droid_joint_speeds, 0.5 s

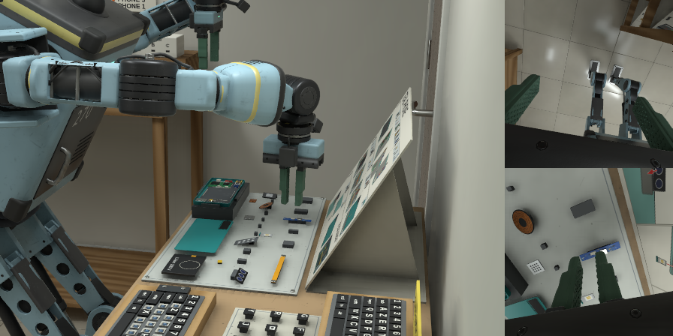R joints 122 29 -102 79 -83 82 -32, 591 -180 905, -1 0 -100, 99 -16 -1, 17. L joints 140 57 -77 131 121 -105 80, 329 231 1105, 0 0 -100, 0 -100 0, 110. Torso joints 402. Base. Camera 757 -1616 1405, -16 94 -29, 98 17 1

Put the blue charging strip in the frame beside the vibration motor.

[-0.05, -0.08, 0.02, -0.19, 0.00, 0.00, -0.39, 0.85, 0.00, 0.00, 0.00, 0.00, 0.00, 0.00, 0.00, 0.00, 0.000, 0.000, 0.000, 0.000]
